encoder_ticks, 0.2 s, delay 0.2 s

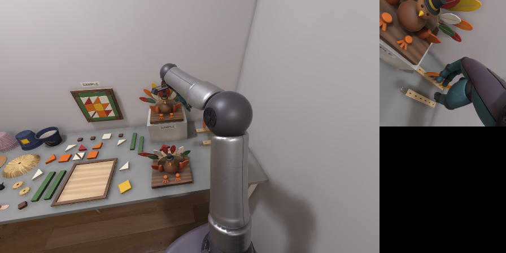R joints 12 29 21 67 -43 70 22, 627 -84 274, -27 -36 -89, 94 -30 -16, 19, tips 15 30 125, 24 64 125, 6 64 125, -10 40 66, -21 39 59. Torso joints 545. Base. Head -20 40. Camera 23 125 681, 72 -26 -64, -34 -94 0
2179,2376,2283,2805,1559,2847,2297,19,15,30,125,24,64,125,6,64,125,-10,40,66,-21,39,59,545,0,0,2048,1825,2502

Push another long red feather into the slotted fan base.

2299,2461,2164,2575,1897,2858,2056,19,15,30,124,24,64,125,6,64,125,-10,40,66,-21,39,59,545,0,0,2048,1827,2503
